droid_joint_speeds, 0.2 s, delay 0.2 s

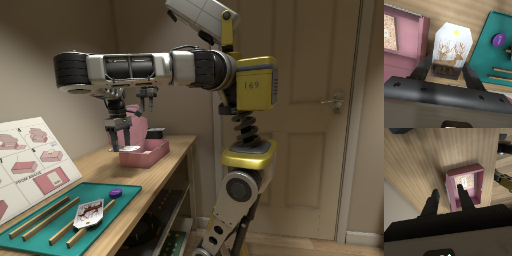R joints 98 17 -98 50 109 -88 -71, 582 -114 1037, -4 17 -98, -97 -23 0, 40. L joints 91 51 -102 108 86 -80 74, 422 214 929, 0 1 -100, -28 96 1, 68. Torso joints 441. Base. Camera -211 703 1141, 50 -84 -20, -86 -50 -6

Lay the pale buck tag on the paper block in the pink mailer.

[-0.03, 0.01, -0.01, 0.02, -0.01, 0.03, 0.01, 0.63, -0.08, -0.85, 0.00, -0.66, 0.03, 0.07, 0.16, 0.40, 0.018, 0.000, 0.000, 0.00]
